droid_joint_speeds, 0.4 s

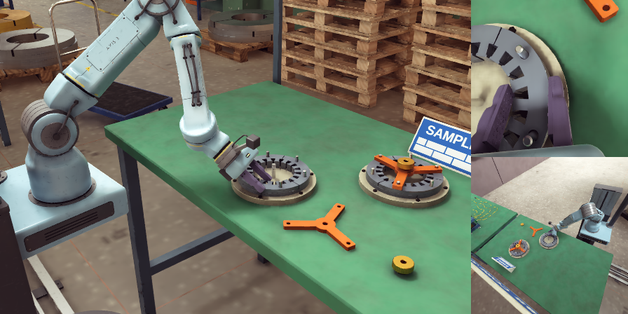R joints 11 45 -47 134 -1 -44 -124, 367 -408 41, 33 -71 -63, -91 -42 0, 38. Torso joints 498. Base. Camera -343 -1116 636, 59 66 -46, 74 -68 -2

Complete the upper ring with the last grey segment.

[0.00, 0.00, 0.00, 0.00, 0.00, 0.01, 0.00, 0.26, 0.000, 0.000, 0.000, 0.000]
